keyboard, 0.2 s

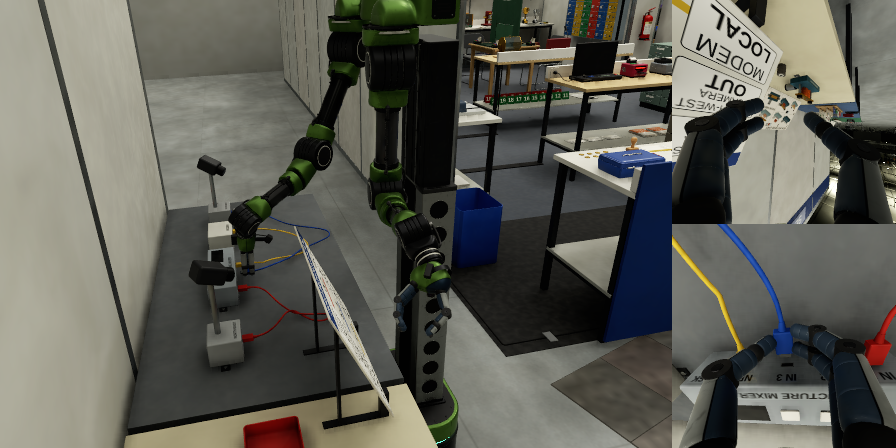R -321 848 1484, -6 100 7, 19 8 -98, 15, tips 0 -17 145, 12 15 146, -12 15 147. L 149 670 904, -36 58 -73, 90 0 -44, 44, tips 0 31 145, 12 -30 146, -12 -30 147. Base. Camera 899, -1 42 91, 100 3 0

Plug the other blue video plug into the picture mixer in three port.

R> a4 s2 x14
